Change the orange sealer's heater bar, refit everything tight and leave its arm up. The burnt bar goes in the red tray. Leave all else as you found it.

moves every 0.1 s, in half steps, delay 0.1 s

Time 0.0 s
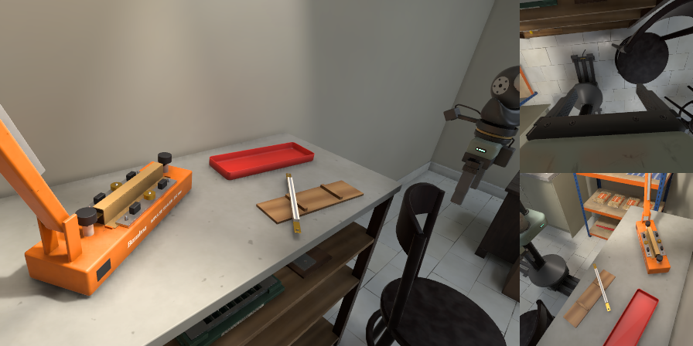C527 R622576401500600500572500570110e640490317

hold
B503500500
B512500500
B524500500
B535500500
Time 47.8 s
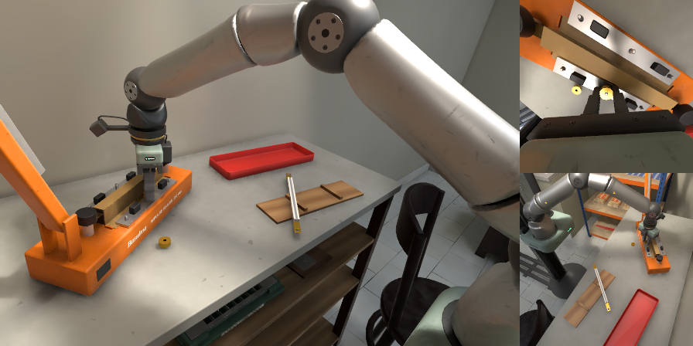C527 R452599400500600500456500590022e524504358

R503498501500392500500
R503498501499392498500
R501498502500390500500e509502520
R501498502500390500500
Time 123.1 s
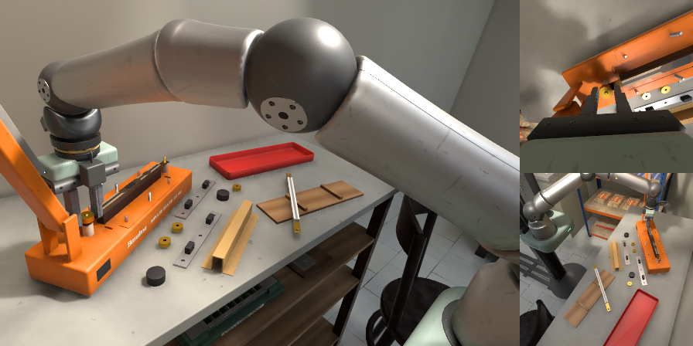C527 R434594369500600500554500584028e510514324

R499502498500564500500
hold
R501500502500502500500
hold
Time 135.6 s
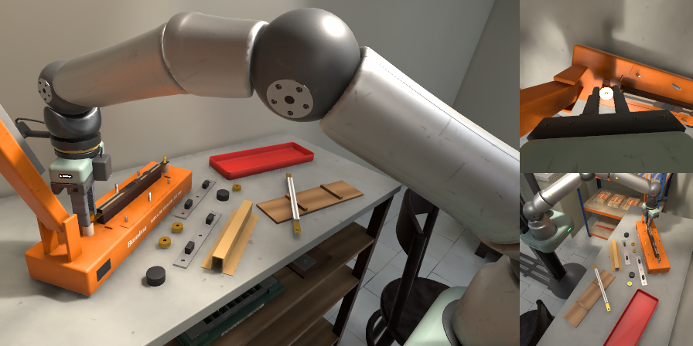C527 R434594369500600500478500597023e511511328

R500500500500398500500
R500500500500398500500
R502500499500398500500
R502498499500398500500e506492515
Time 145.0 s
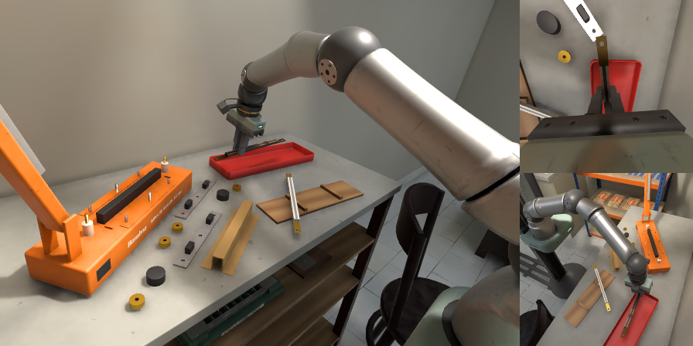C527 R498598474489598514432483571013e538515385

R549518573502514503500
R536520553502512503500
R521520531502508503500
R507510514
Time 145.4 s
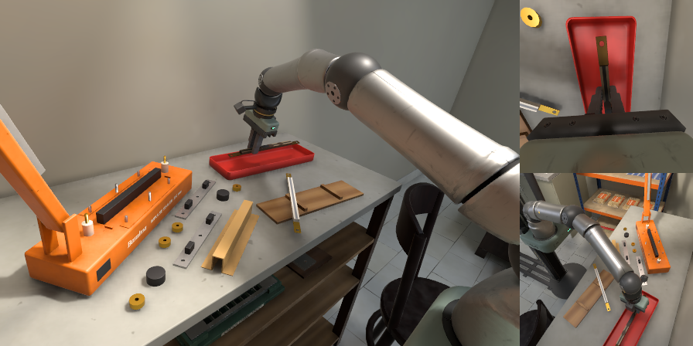C527 R508602488488598516440480577013e545524395

hold
R499498498500500500500
hold
R500500500
hold
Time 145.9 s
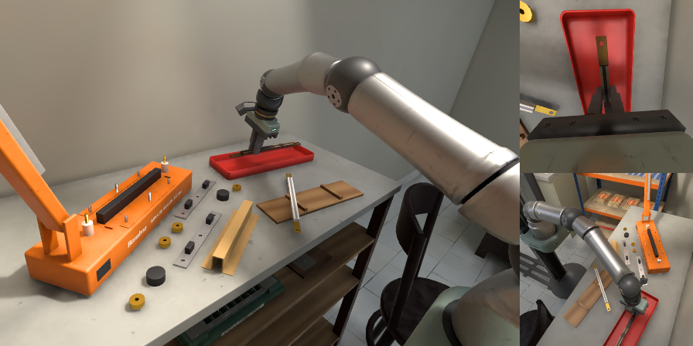C527 R509603489487598516440479577013e546526396

R500502500
R497514502
R493526504
R495536503
R498536501
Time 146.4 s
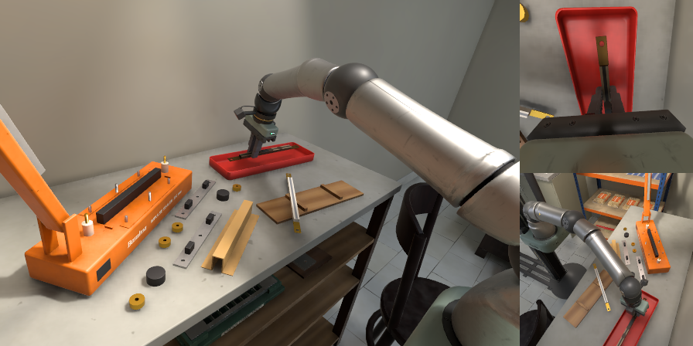C527 R508606490487598516440479577013e546529397

R503534501
R501526502
R500514500
R500504500500500500510
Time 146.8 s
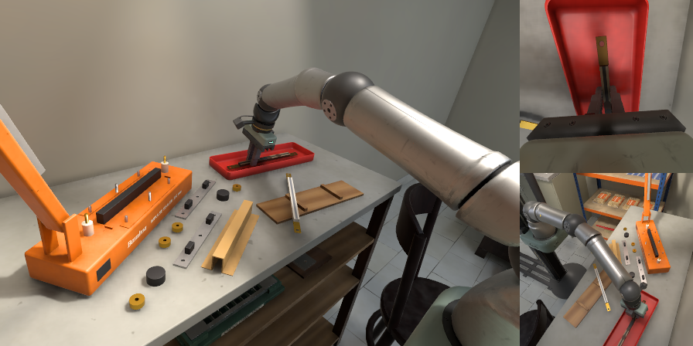C527 R508614490487598516440479577013e546533398

R500500500500500500509
hold
hold
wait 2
R500482500
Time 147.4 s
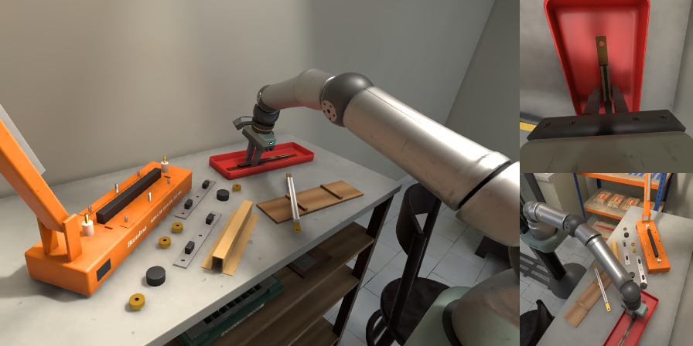C527 R508614490487598516440479577022e546533399

R500466500
R501458497500498500500
R503456493499492498500
R509454474497474492500
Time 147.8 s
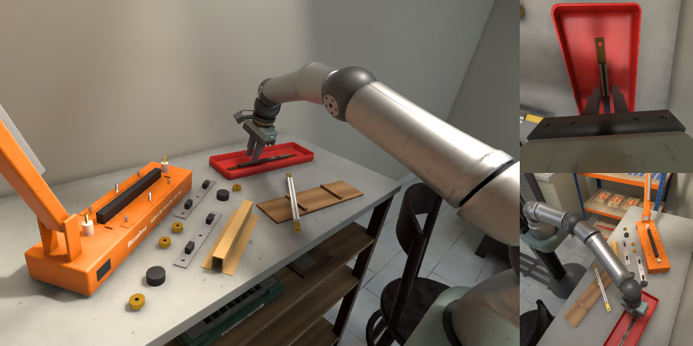C527 R508609490487598516440479577022e546530398

R519452453495454486508e493436468
R529450432496442483500e492416457
R533450420494434485500e501406451
R534454414492432484500
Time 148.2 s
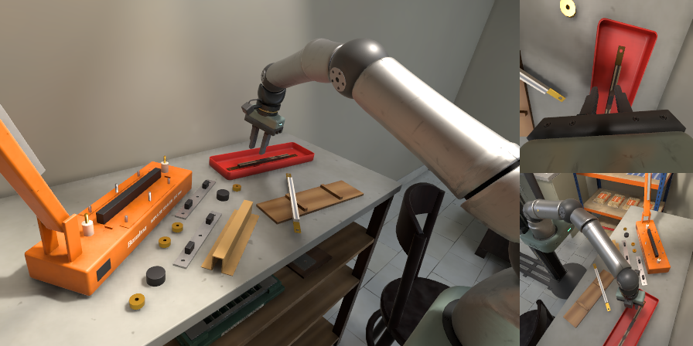C527 R512598480492599511418487555030e545516391

R533462420490434485500
R524480440490446490500
R517496464493462493500
R508504483495480496500
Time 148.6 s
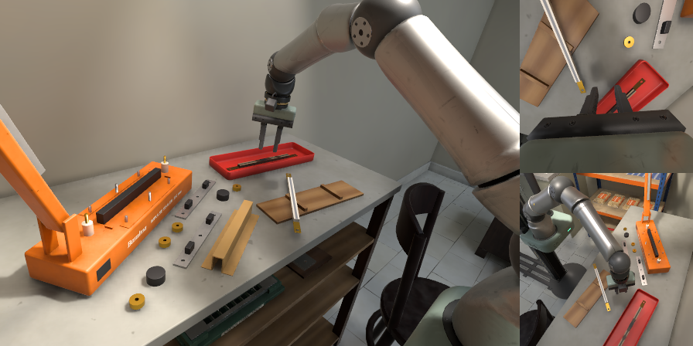C527 R518590463498600502401498511030e548499382

R501502494499494498500
R500500500
hold
hold
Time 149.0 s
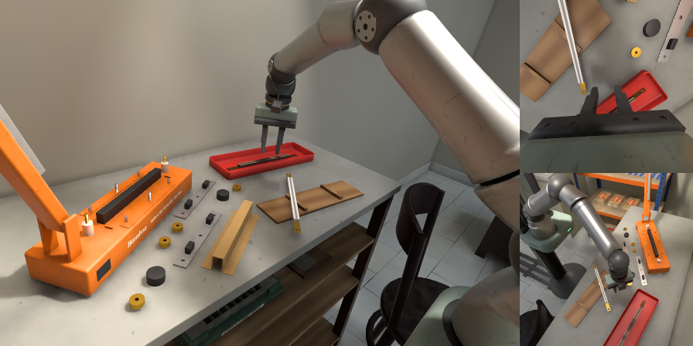C527 R519590461500600500400500502030e548498382

hold
hold
R512498497
R524500493
R541512486
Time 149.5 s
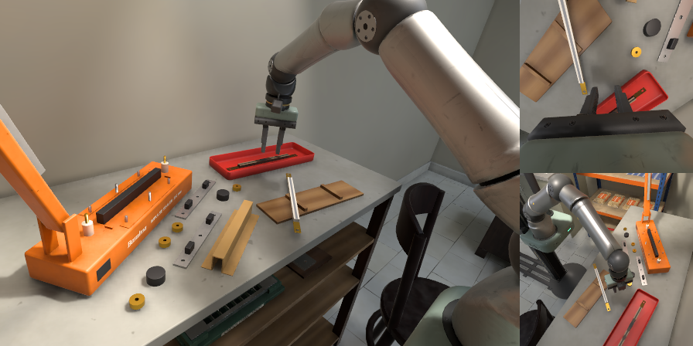C527 R520590461500600500400500502030e548498382

R555526482
R560534478500498500500e538476503
R557538481e548478511
R541532486e539488515
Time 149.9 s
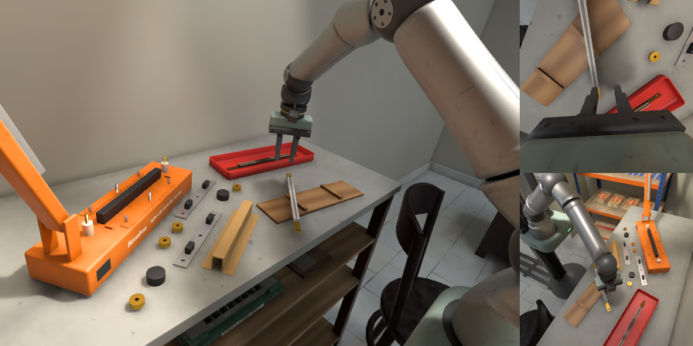C527 R531595457500600500400500501030e554493381

R522522493e525496512
R508512497e513500508
hold
hold
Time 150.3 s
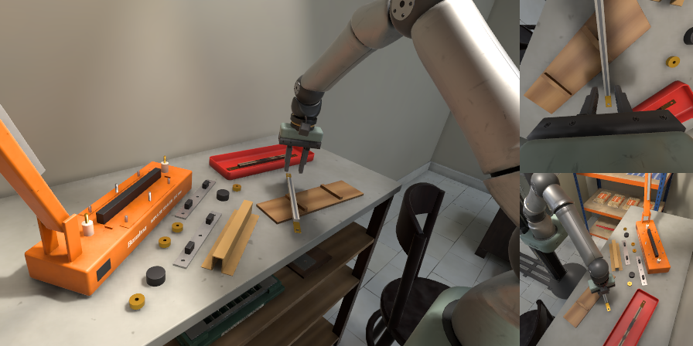C527 R537600455500600500400500501030e560491383

hold
hold
R499512488e507498503
R500526478e511498505
R500536486e506506508
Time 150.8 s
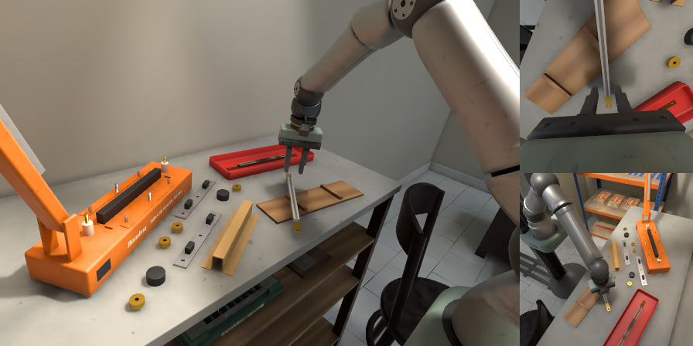C527 R537601454500600500400500501030e561491384

R501540494
R499536498
R499528498
R500516500
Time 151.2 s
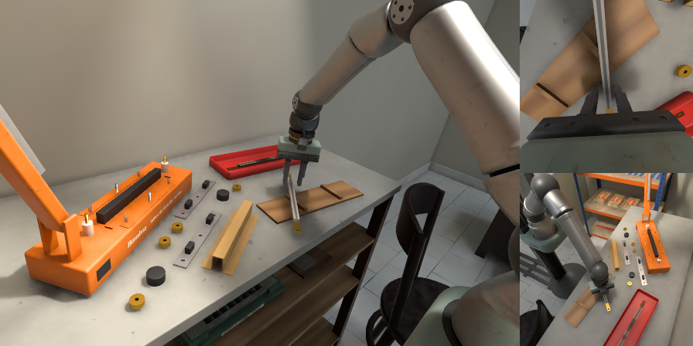C527 R537609452500600500400500501030e561493386

hold
R500500500
R500500500500500500470
hold
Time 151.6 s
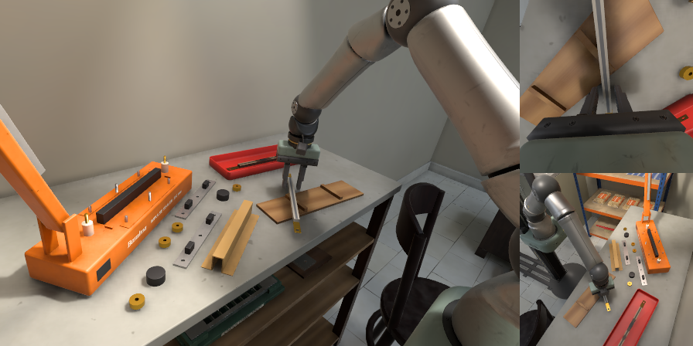C527 R537611452500600500400500501030e561494387

hold
hold
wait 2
R493484497
R484470494500502500500
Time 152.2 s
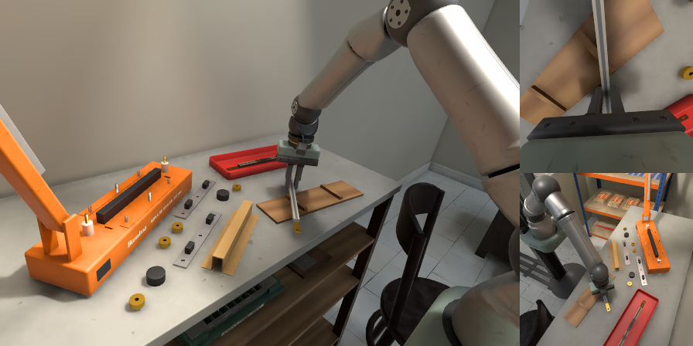C527 R537611452500600500400500501013e561495387

R459466482500504500500
R432470471500506500500
R412470466500508500500
R405474463497508499500
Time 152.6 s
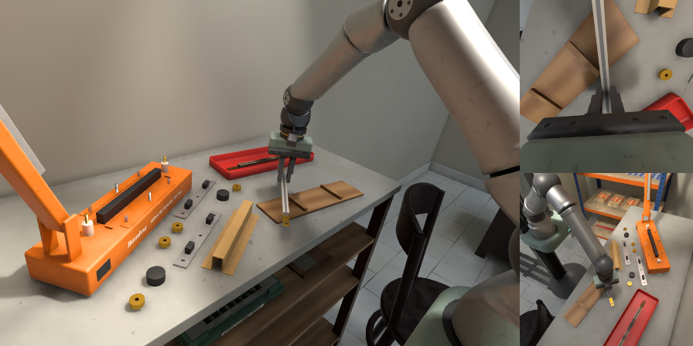C527 R528605448500600501400500504013e558491382

R404478461497506499500e453506469
R404478461500506500500
R401476461500506500500
R404478461500506500500
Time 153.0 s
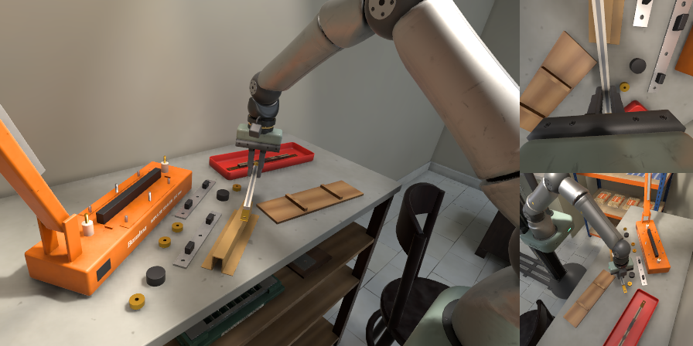C527 R506599440500600500400500510013e548492376

R404478461500508500500
R404476461500508500500
R402478463498506501500
R401478461498506501500
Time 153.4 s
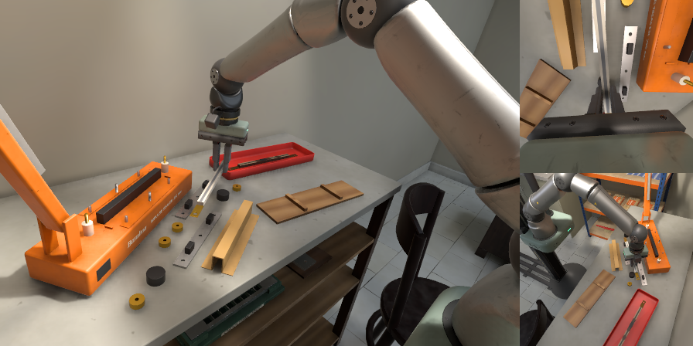C527 R485594432501600500401501515013e538496371

R403478460500508500500e453540477
R404478461501508502500
R405482463501506502500
R412486466500506500500
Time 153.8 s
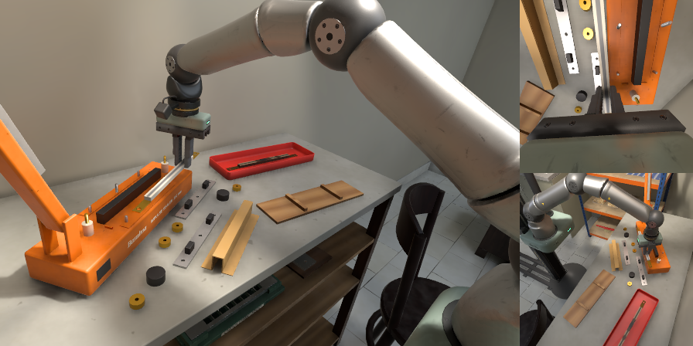C527 R465590424501600500402501520013e528505367

R433498473500506500500
R457506483
R481504494498502501500
R493502497
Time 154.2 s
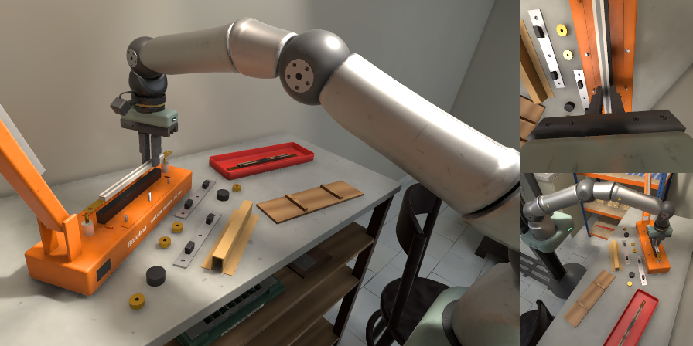C527 R447588417501600500403500524013e521518366

hold
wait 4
R500500500
R500502500
R500506500500498500500
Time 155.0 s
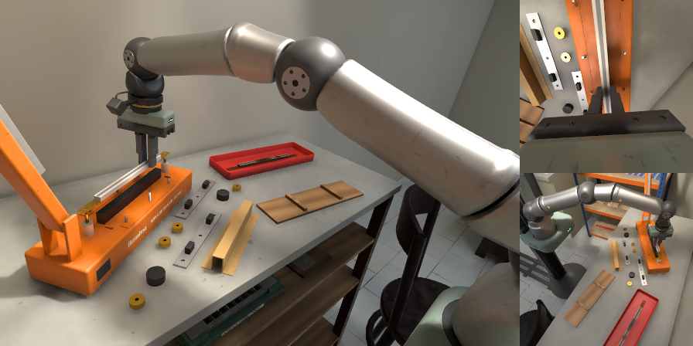C527 R447588417500600500403500525013e520519366

R500508500
R500510500
R500510500
R500510500
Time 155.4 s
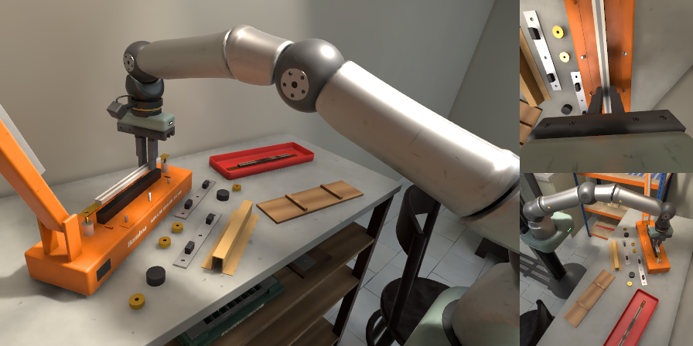C527 R447590417500600500403500524013e520520366

R500510500
R500510500
R500510500
R500510500
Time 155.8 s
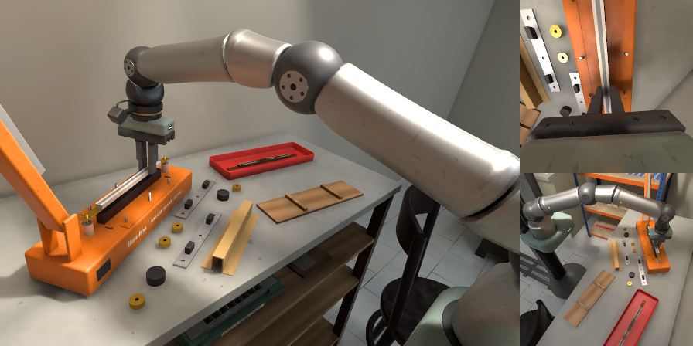C527 R447593417500600500403500524013e520521366

R500508500
R500508500
R502510499
R500508500
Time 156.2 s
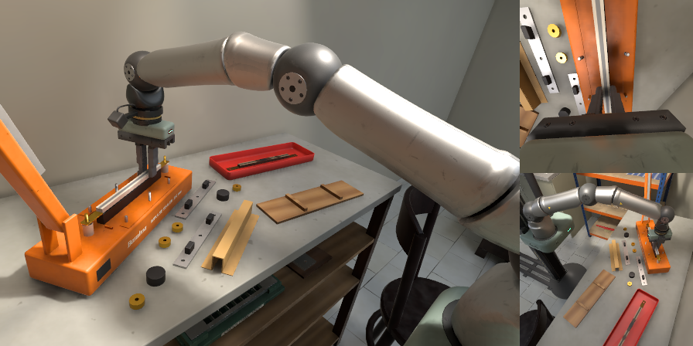C527 R447595417500600500403500524013e520521366

R500506500
hold
hold
R500500500
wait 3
R500500500500500500517
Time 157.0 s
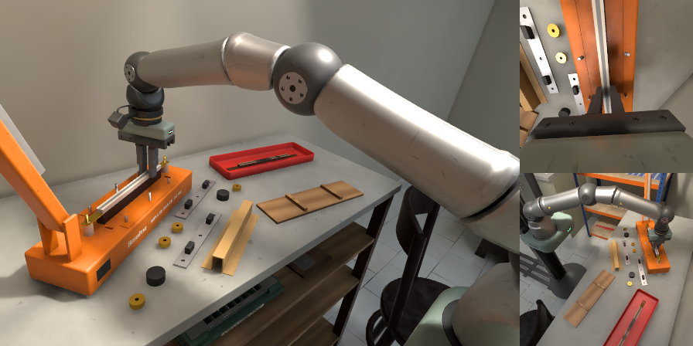C527 R447595417500600500403500524013e520521366

hold
hold
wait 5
R498502501
hold
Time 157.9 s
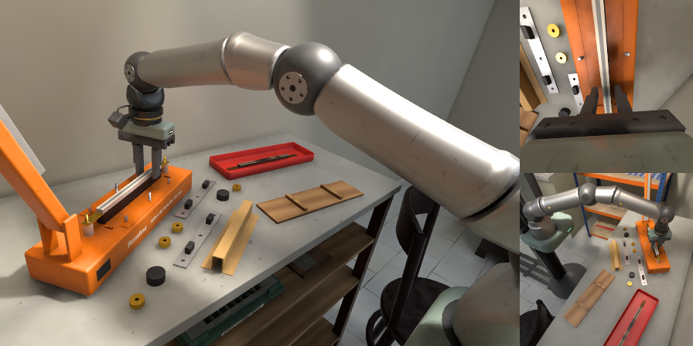C527 R447595417500600500403500524030e520521366

hold
hold
R502484499
R503472493500498500500
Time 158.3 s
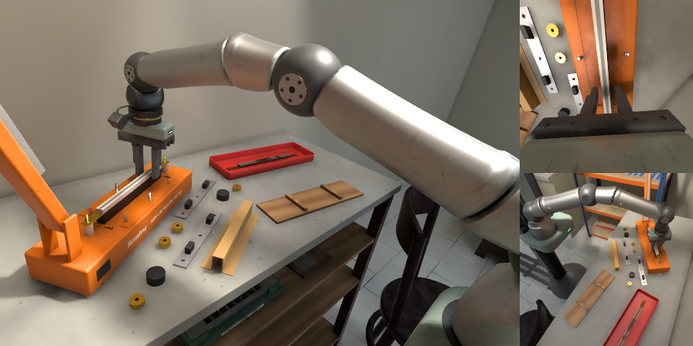C527 R446595417500600500403500524030e519522367

R507468471500490500500
R512476446500484500504
R518490423500482500500
R521506411500482500500
